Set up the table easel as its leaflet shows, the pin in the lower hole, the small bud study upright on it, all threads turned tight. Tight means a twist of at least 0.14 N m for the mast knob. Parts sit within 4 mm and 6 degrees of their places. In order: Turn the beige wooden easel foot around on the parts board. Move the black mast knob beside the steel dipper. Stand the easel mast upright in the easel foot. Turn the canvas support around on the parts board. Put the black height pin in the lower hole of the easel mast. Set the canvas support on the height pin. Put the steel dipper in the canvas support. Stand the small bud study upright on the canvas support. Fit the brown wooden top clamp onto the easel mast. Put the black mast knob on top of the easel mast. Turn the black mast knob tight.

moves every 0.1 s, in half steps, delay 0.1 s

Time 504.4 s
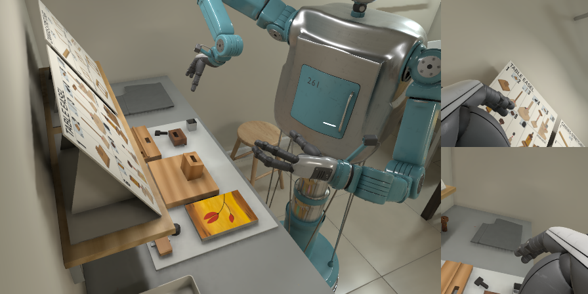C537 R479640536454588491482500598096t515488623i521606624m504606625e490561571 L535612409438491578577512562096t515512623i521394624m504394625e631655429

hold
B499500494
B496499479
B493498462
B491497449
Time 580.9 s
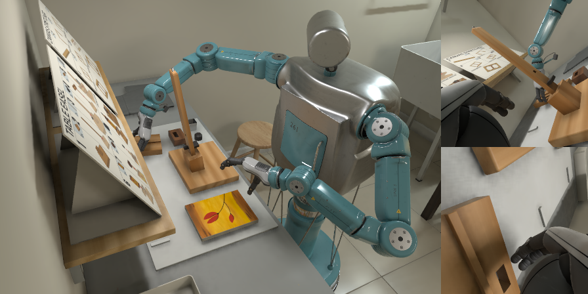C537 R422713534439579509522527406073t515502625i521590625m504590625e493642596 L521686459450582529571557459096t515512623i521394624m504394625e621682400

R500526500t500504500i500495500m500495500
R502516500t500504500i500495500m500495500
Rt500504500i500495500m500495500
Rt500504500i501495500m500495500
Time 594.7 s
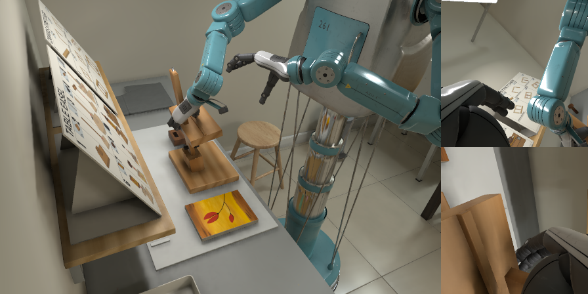C537 R478666505504573569416540462052t514514624i522582625m505580626e510589547 L521603459451582529571557459096t515512623i521394624m504394625e625594406

R513578507e534534477
R510554505e526522482
R506532503
R506520503
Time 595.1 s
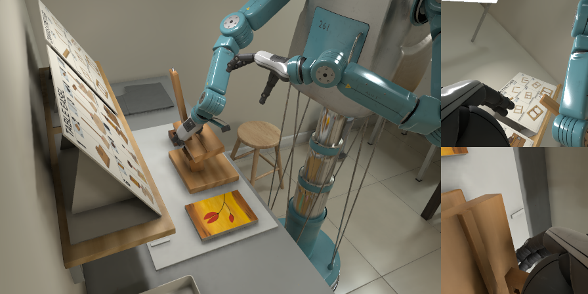C537 R481682506504573568416540462052t515514624i522582625m505580626e517596542 L521603459450582529571557459096t515512623i521394624m504394625e625594406

R502508502
hold
hold
R500500502498500500500t502532492i498478496m500488497
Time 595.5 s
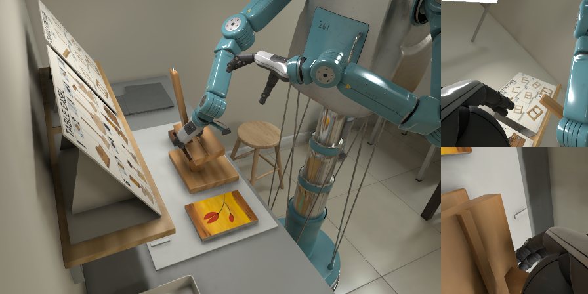C537 R481684507503573568416539462052t515514624i522582625m505580626e518598541 L521603459450582529571557459096t515512623i521394624m504394625e625594406

R500500502496502498500t501511499i499492500m500496500
R500500502496502498500t500499500i500501500m500501500
R500500502496502498500t500499500i501501500
R500500502496502498500t500499500i501502500m500502500
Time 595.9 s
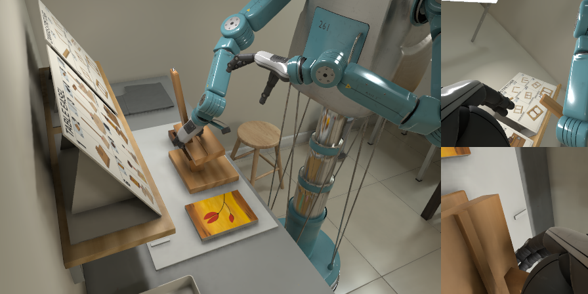C537 R481684507504575566416539462056t515511624i522583625m505581626e518598542 L521603459450582529571557459096t515512623i521394624m504394625e625594406

R500496498t500499500i500502500m500502500
R503486484t500495500i500505500m500506500
R507474469502500500500t500489499i499511499m500511499
R510468459504498502500i499511500
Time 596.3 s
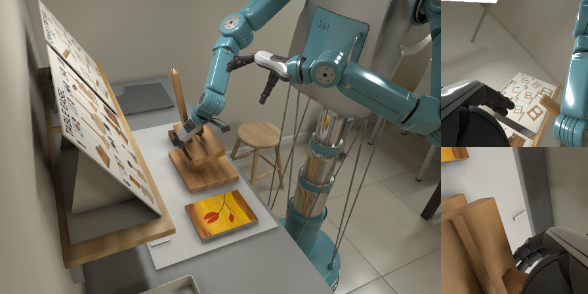C537 R481682505506575565416539462063t515508625i522587625m505586626e517597543 L521603459451582529571557459096t515512623i521394624m504394625e625594406

R514466459506498503500t500494500i499506500m499505500
R534468475i500499500
R557468493504498500500i500496500
R579472517t500501500
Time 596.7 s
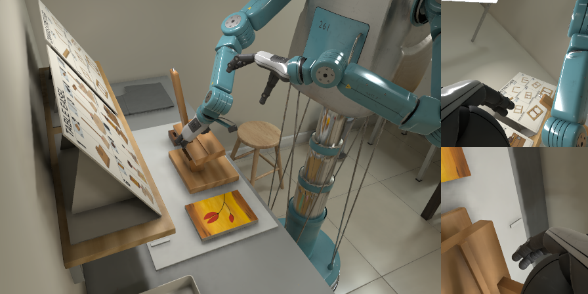C537 R487675498504574568416539462078t515500624i521594625m504593626e518595538 L521603459450582529571557459096t515512623i521394624m504394625e625594406

R591476533e483504549
R583482534e488504541
R562488526
R535496513
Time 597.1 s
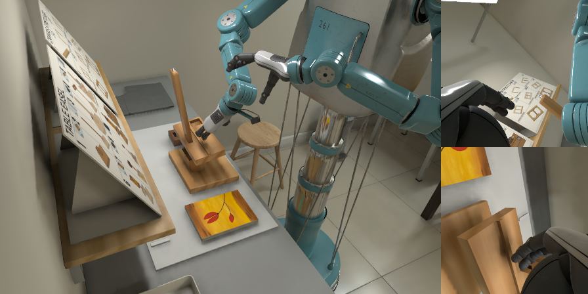C537 R504670504503573568416539461076t515501624i521592625m504593626e515596547 L521603459450582529571557459096t515512623i521394624m504394625e625594406

hold
hold
hold
R492486525496500504500t500495500i500505500m500505499
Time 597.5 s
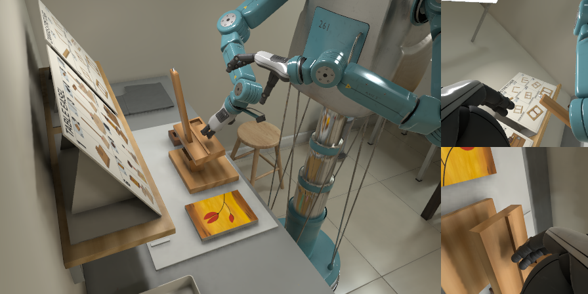C537 R507670505503573569416540462076t515501624i521592625m504593626e515597549 L521603459451582529571557459096t515512623i521394624m504394625e625594406

R481472552489500507500t500492500i500508500m500508499
R471464580485502509500m500507500
R465464597485502509500
R464476607483500510500e480462627
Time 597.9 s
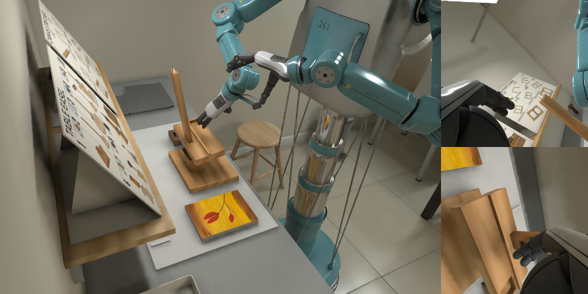C537 R502664517500578562414532459091t515494624i521600625m504600625e510594562 L521603459450582529571557459096t515512623i521394624m504394625e625594406

R464490607483500512500e492460626
R462508607483502512500e509466619
R462526607483502510500e522470610
R464542603483500510500e527474595
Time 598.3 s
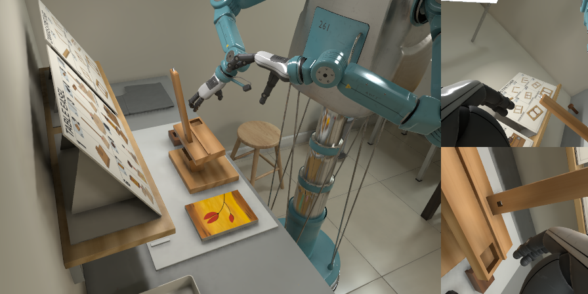C537 R493664539493586551412519457092t515493624i521600625m504600625e508586588 L521603459450582529571557459096t515512623i521394624m504394625e625594406

R467554597483500510500
R470564590485500509500
R472570586485500509500
R473578580485502509500
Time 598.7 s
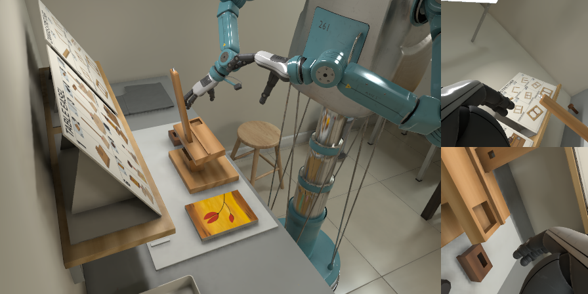C537 R486676559487590541411508455092t515493624i521600625m504600625e514582606 L521603459450582529571557459096t515512623i521394624m504394625e625594406

R473582576487502509500
R473586570487500509500
R478584564487500509500e519538490
R483572553489500505500
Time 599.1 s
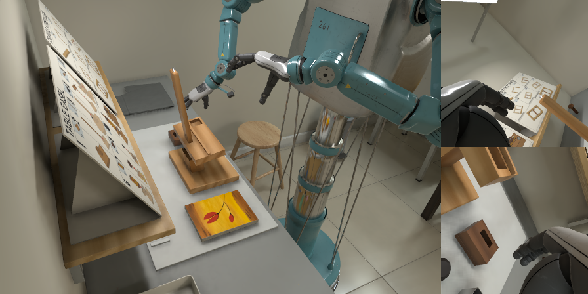C537 R480694575482593532410498455092t515493624i521600625m504600625e519587609 L521603459450582529571557459096t515512623i521394624m504394625e625594406

R488552539494500503500
R494528522
hold
hold
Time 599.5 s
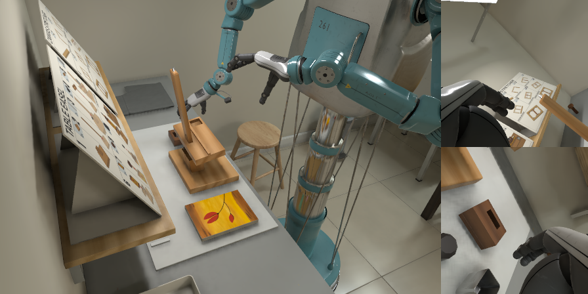C537 R477703582480594528411494456092t515493624i521600625m504600625e522593607 L521603459450582529571557459096t515512623i521394624m504394625e625594406

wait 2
R498500500
hold
R498500498
hold
